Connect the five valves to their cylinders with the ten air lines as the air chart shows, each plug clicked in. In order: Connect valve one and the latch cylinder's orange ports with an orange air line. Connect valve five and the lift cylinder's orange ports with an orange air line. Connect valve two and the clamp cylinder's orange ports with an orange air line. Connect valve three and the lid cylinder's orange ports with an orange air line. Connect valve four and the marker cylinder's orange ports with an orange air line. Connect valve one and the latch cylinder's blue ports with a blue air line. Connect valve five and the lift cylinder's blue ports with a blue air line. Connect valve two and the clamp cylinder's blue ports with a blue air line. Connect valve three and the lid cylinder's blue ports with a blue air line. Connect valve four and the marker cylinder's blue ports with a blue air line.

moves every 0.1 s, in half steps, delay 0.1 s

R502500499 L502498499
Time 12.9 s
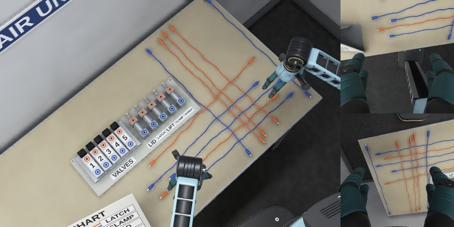C572 R581850390500600500415500448112t519434631i519566631m481566631r481434631e643828359 L499858305500600500585500552112t519566631i519434631m481434631r481566631e493809229

R502494499 L502494499
R501484497e497486499 L502486499e499486503
R502470496e498472501 L501470497e499470503
R502454496e498456501 L501454497e499454503
R502440496e495444499 L502440496e502444503
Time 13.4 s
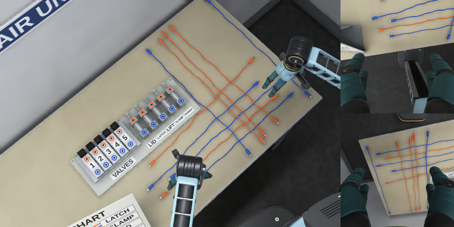C572 R581848390500600500415500448112t519434631i519566631m481566631r481434631e643826359 L499856305500600500585500552112t519566631i519434631m481434631r481566631e493807229

R503434498e494440497 L503434498e502442503
R502436499e495442499 L502436499e502442503
R502438499e495442499 L502438499e500442504
R501442497e496444500 L501442497e499442503
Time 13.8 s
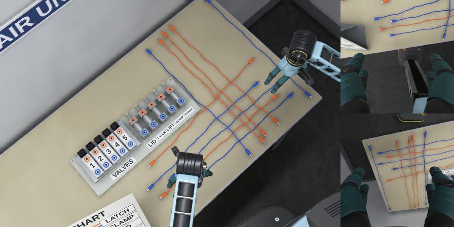C572 R582838390500600500415500448112t519434631i519566631m481566631r481434631e643817359 L499846305500600500585500552112t519566631i519434631m481434631r481566631e493798229

R501440497e497442499 L501440497e499442503
R501440497e497442499 L502440496e501442502
R502442499e497444499 L503442498e500444504
R503446498e498446501 L503446498e500444504
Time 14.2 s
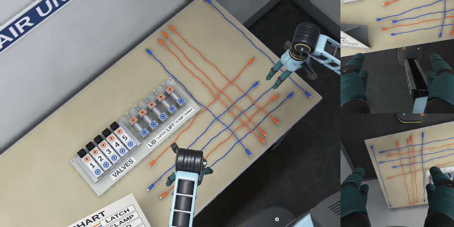C572 R581828390500600500415500448112t519434631i519566631m481566631r481434631e642807359 L499836305500600500585500552112t519566631i519434631m481434631r481566631e493788229

R503446498e498446501 L502446499e500444504
R501446497e498446501 L501446497e499444503
R501452497e501448502 L501452497e498446504
R501464497e502460503 L501464497e497456502
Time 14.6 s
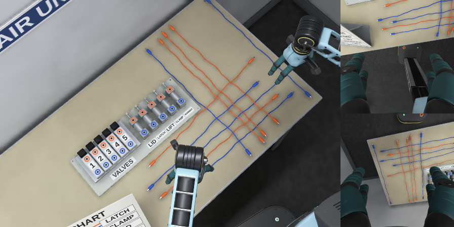C572 R582819390500600500415500448112t519434631i519566631m481566631r481434631e642798359 L499827305500600500585500552112t519566631i519434631m481434631r481566631e493779229

hold
hold
hold
hold
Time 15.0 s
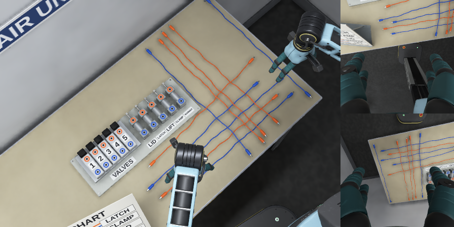C572 R581815390500600500415500448112t519434631i519566631m481566631r481434631e643793359 L499823305500600500585500552112t519566631i519434631m481434631r481566631e493774229

hold
hold
hold
hold
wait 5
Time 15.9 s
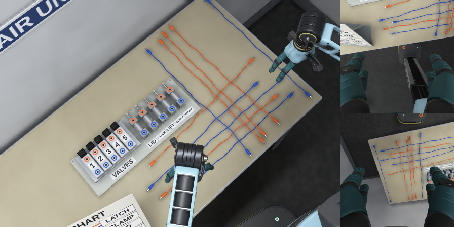C572 R581815390500600500415500448112t519434631i519566631m481566631r481434631e643793359 L499823305500600500585500552112t519566631i519434631m481434631r481566631e493774229

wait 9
R504506502498498504500t500508500i500492500m500492500r500508500 L503502498501496497500t500492500i500508500m500508500r500492500
R505516509494496510500t500512500i500488500m500488500r500512500e514504501 L505506497501490495500t500488500i500512500m500512500r500488500
R507534521490490522500t500511500i500489500m500489500r500511500e534518506 L508512498502480487500t500489500i500512500m500512500r500488500
R512552532484486532500t500511499i500490499m500490499r500510499e545534511 L511520498503470482500t500489500i500511500m500511500r500489500
R519570545483484542500t500511499i500489499m500489499r500511499 L512528497503460473500t500489500i500511500m500511500r500489500
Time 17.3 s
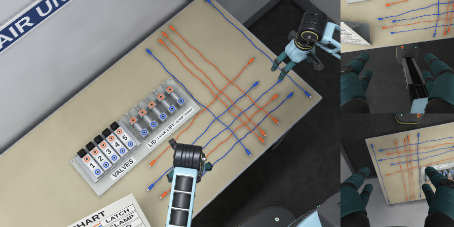C572 R581817392495600497416495446094t519445631i519556632m481556632r481444632e645794360 L499824305503600501583497556095t519555631i519444631m481444631r481556631e492774228

R524582551482484549500t500511494i500489497m500489497r500511497 L514534496504452467500t500489495i500511496m500511496r500489496
R529586550486488552500t500514486i500488489m500488489r500512489 L513538495504448463500t500489488i500511491m500511491r500489491
R531584547488490551500t500516483i500483483m500483483r500517483 L513540495503444461500t500484482i500515484m500515484r500485484
R533580541492494546500t500513486i500485484m500485484r500515484 L513540495500444461500t500486485i500515484m500515484r500485484
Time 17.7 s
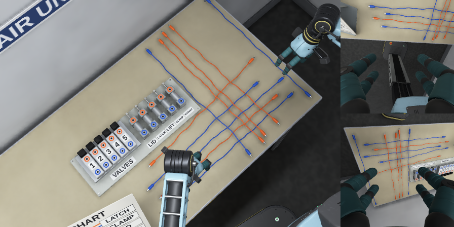C572 R584830400471595486426469441066t519460625i519543628m481543628r481457628e656804362 L501829305519598505565484574068t519541626i519457628m481457628r481543628e489778225

R534576536495496544500t500509491i500489488m500489488r500511488 L511538496499446459500t500489489i500512487m500512487r500488487
R534572531498500540500t500509495i500492492m500491492r500508492 L512538497498446457500t500491494i500509491m500509491r500491491
R534568527499502538500t500509497i500492495m500492495r500508495 L513536499498448457500t500491497i500508495m500508495r500492495
R532564523501504534500t500509498i500491497m500491497r500509497 L513536502496448456500t500490499i500509497m500509497r500491497
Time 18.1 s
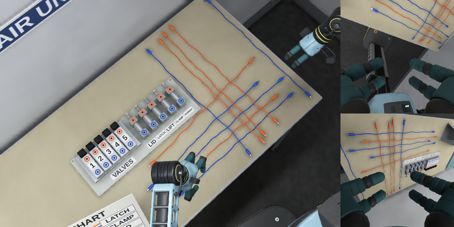C572 R588842406449584481439449440035t519475610i519527612m481527612r481473612e666814361 L504836305538591514533472590036t519525610i519473612m481473612r481527612e486786220

R529562518502506531500t500505500i500490499m500491499r500510499 L514532504496450456500t500495500i500509499m500509499r500491499
R526558513503506529500t500504500i500495500m500495500r500505500 L515530505495450455500t500496500i500506499m500506499r500494499
R524554509503508526500t500501500 L514528508496450454500t500499500
R520550507502508524500t500503499i500496498m500496498r500504498 L515526510496450454500t500496499i500504498m500504498r500496498
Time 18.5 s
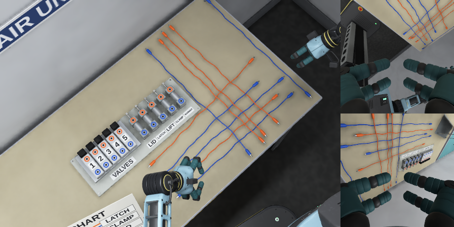C572 R593853410434573482448438441017t519484609i519517609m481517609r481483609e674821358 L506841306554580526498470595018t519516609i519482609m481482609r481518609e483794215

R518548503502508524500t500501500i500499500m500499500r500501500 L514524513497452451500t500499500i500501500m500501500r500499500
R513544502502510524500t500503499i500496498m500496498r500504498 L513520515497454451500t500497498i500504498m500504498r500496498
R509540499501510522500t500500501i500499501m500499501r500501501 L512518516497454451500t500501501i500501501m500501501r500499501
R505538497501510522500 L508514518497454451500t500501501
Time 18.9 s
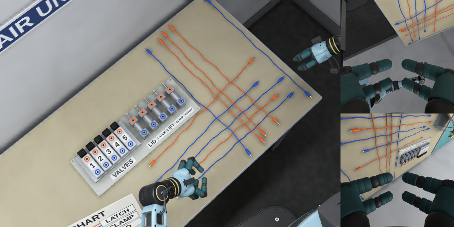C572 R595861411424563486454432443013t519486609i519515608m481515608r481485608e680825355 L509845309564565541465478591012t519514608i519485608m481485608r481515608e482804210

R502534496500510521500 L506512519496456449500t500501501
R498532497500512521500 L506508522498456448500
R495528496500514521500 L502506524498456448500
R492526493500516521500 L499506526498456448500
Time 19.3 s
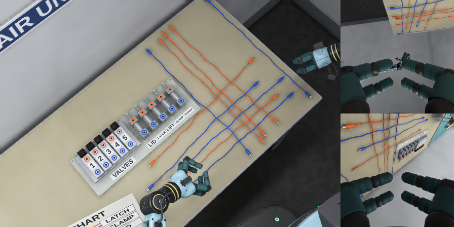C572 R595867411416554491459427445012t519486609i519514609m481514609r481486609e683828352 L510847313568547557439494579012t519514609i519486609m481486609r481514609e482815206

R490522494498516520500 L496504525497458446500
R488520495498516520500 L492504526499458445500
R485518495496516521500 L490502527499458445500e513542486
R484516496496518521500 L484504528497458446500e512538489
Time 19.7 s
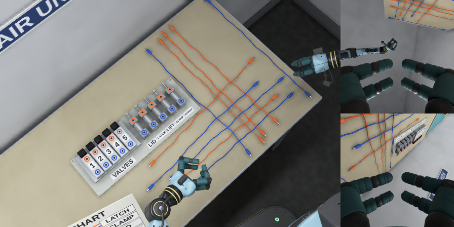C572 R593871411410544498463422449012t519486609i519514609m481514609r481486609e686831350 L509847318563528572423516562012t519514609i519486609m481486609r481514609e484826203

R482514497493520520500 L482506529497458446500e511536491
R481510499491522521500 L479506528496460445500
R481508499491524521500 L476508527496460445500
R480508502490526519500 L472512528494460446500
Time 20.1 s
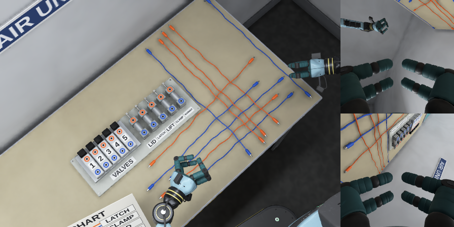C572 R590873411406533507467417455012t519486609i519514609m481514609r481486609e687833348 L506848324551511585420542542012t519514609i519486609m481486609r481514609e486832201

R481506504489528520500 L470514529494460446500
R481506504486528520500 L470518529492460447500
R482506505486530520500 L470522529491460445500
R483506507483532519500 L471528526490462446500
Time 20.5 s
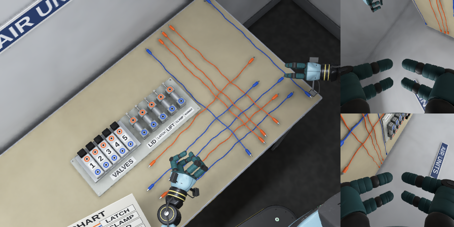C572 R587874412405523520471411465012t519486609i519514609m481514609r481486609e688836347 L501850329532501595429567523012t519514609i519486609m481486609r481514609e488840201

R485508511482534517500 L471532526489462444500
R488508511479536516500 L474538527486462443500
R488510511477536516500 L476542526484464444500
R490512510474538515500 L480548525480466445500
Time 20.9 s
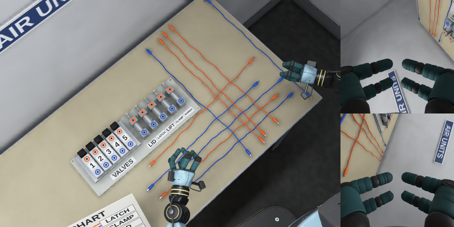C572 R584875414408516535476405480012t519486609i519514609m481514609r481486609e688841345 L496855334512501599451587505012t519514609i519486609m481486609r481514609e491848203

R492514509470540512500 L482552524478466446500
R495516507467540510500 L487556526475468445500
R498520504461542509500 L493560525472468447500
R498524497457540506500 L501564522467472447500
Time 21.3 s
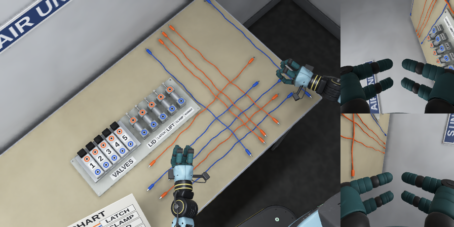C572 R582877416416517552481402500012t519486609i519514609m481514609r481486609e687849341 L492863339494511599482597488012t519514609i519486609m481486609r481514609e492855208

R498528489454540504500 L509566520466474448500
R497530479451536498500e475550477 L517566518461476448500
R494530466446534494500e476538486 L522564515458480450500
R492530449441528490500 L529558514454484452500
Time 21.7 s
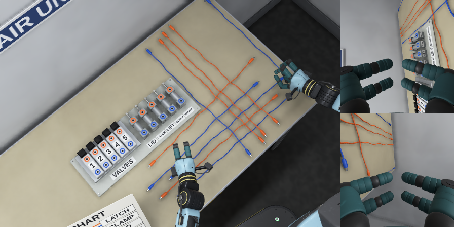C572 R582882416428530563486405529012t519486609i519514609m481514609r481486609e684858337 L492875343485533593514594469012t519514609i519486609m481486609r481514609e492859215

R491526432439522487500 L533552509452486456500
R489520412438512480500 L537540504451490459500
R490510398437504479500 L539530500450494462500
R493500391443494477500 L537516497455498466500
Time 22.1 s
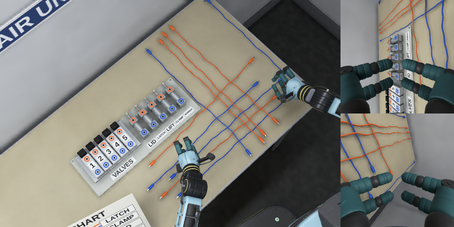C572 R581887408439551560487419557012t519486609i519514609m481514609r481486609e681861337 L496884345488556582538579452012t519514609i519486609m481486609r481514609e491861225

R496492396450490478500 L532506495461500472500
R499490418461488481500 L524500493469500478500
R500492440473490485500 L518496495479502487500
R501494465 L509496495489502493500
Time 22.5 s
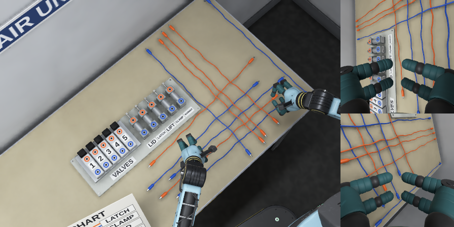C572 R580888389446576537477444579012t519486609i519514609m481514609r481486609e680858340 L502887344500576564552555435012t519514609i519486609m481486609r481514609e490861235

R502496483494496497500
hold
hold
hold
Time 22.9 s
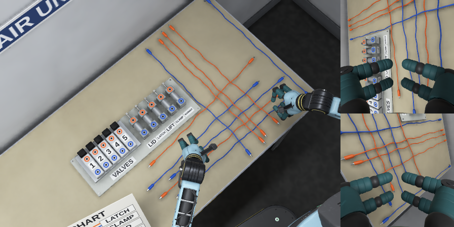C572 R580887385448580531472450582012t519486609i519514609m481514609r481486609e679858341 L503887344503580560553550432012t519514609i519486609m481486609r481514609e490861237

hold
hold
R501498497
L501498497
hold
R501498497
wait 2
B503500503
B511499512
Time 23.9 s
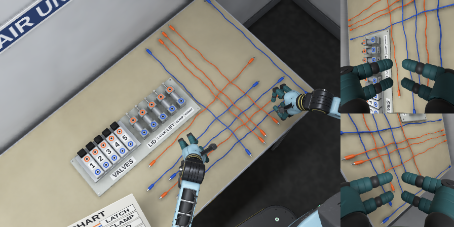C572 R580887385448580531472450582012t519486609i519514609m481514609r481486609e679858341 L503887344503580560553550432012t519514609i519486609m481486609r481514609e490861237

B522498524
B534498535
B543499544
B548499551
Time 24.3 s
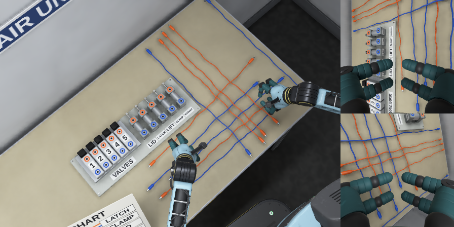C572 R565887392445579527466450579012t519486609i519514609m481514609r481486609e669858353 L492886344498579561559550436012t519514609i519486609m481486609r481514609e487861237

B551498554
B551498553
R503496494500500500500 B547498549
B540499542
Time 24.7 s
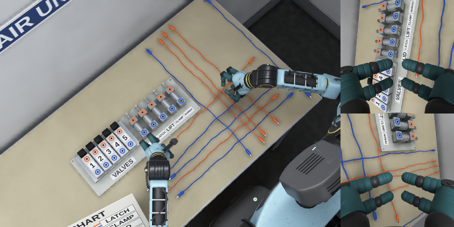C572 R534887402442580518455450574012t519486609i519514609m481514609r481486609e641858381 L469887345490580560567550445012t519514609i519486609m481486609r481514609e479861237

B531499533
B520499522
B509499510
hold
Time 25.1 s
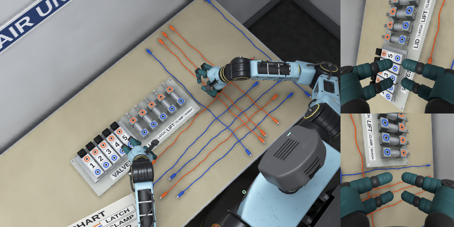C572 R512887406441580512447451569012t519486609i519514609m481514609r481486609e621857396 L452887343484580558572550452012t519514609i519486609m481486609r481514609e474861236

L507496496
hold
hold
hold
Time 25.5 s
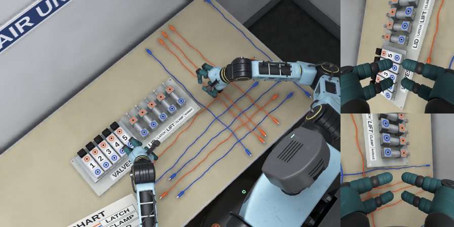C572 R512887406441580512447450569012t519486609i519514609m481514609r481486609e620858396 L453887342483579558572550452012t519514609i519486609m481486609r481514609e474861236

hold
hold
hold
R503500498499504498500 L503498498497500499500
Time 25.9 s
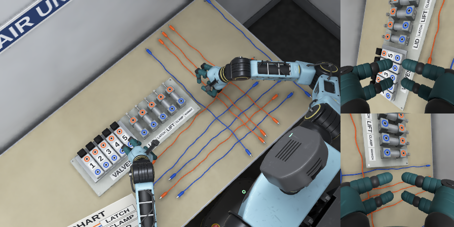C572 R512887406441580512447450569012t519486609i519514609m481514609r481486609e620858396 L453887342484580558572550452012t519514609i519486609m481486609r481514609e474861236

R505502497495510496500 L502500499495502499500
R519510489491520489500 L504500495486504496500
R537520476487530485500 L508498493479506496500
R562528460479538480500 L514498488474506494500
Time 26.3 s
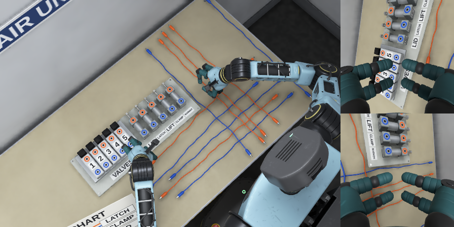C572 R513888405445582513451454574012t519486609i519514609m481514609r481486609e619858396 L453887342485582555572547449012t519514609i519486609m481486609r481514609e473860238

R579534448473546476500 L517498486471506494500
R587532443468550477500 L517502486471506494500
R586528441466552478500 L515504487474506494500
R583526441465552479500 L515504487476506495500
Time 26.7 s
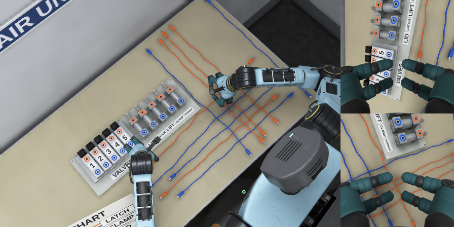C572 R526894397458590513467472590012t519486609i519514609m481514609r481486609e623859394 L455888339490590542572536440012t519514609i519486609m481486609r481514609e471859243

R581526440465552479500 L515504487479506496500
R581528440464552477500 L515506487479506496500
R582534439463550473500 L515508487478506494500
R588550436462544466500 L519514485474506494500
